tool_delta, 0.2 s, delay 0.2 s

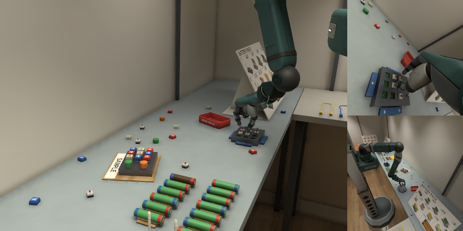R 241 375 1046, 2 97 24, -64 -17 75, 14, tips 16 27 124, 15 66 126, 7 44 74. Base. Camera 426, 0 31 95, 100 -1 0

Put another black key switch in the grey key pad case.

R501501494500500500503t500498500i500502500m500500500 B500500500
